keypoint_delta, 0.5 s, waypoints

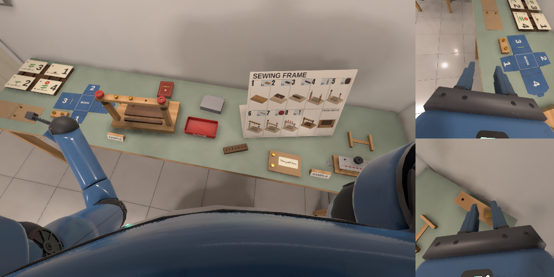R 845 714 195, 62 70 35, 49 0 -87, 30. L -612 681 390, -68 65 33, 44 0 90, 44. Base. Camera 808, 0 89 46, 100 0 0

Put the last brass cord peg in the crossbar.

R500532495502499500502499500 L500500500 B500500500
